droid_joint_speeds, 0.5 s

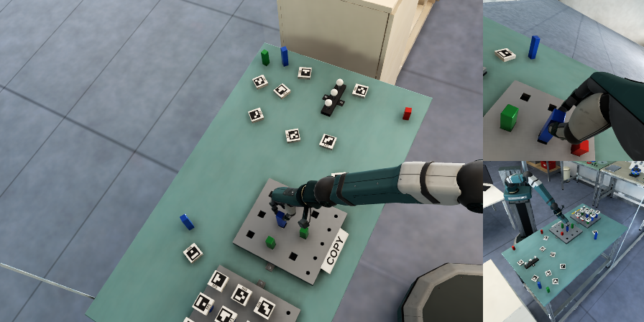R joints -47 61 71 8 26, 543 556 111, -12 25 -96, 90 44 0, 7, tips 16 31 124, 16 61 125, 7 45 64. Torso joints 755. Base. Camera 120 678 1322, 47 -7 -88, -40 -90 -15

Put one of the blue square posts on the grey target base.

[0.00, 0.04, -0.02, -0.02, -0.01, 1.00, 0.000, 0.000, 0.000, 0.000, 0.000, 0.000, 0.000, 0.000, 0.000, 0.000, 0.000, 0.000, 0.000]
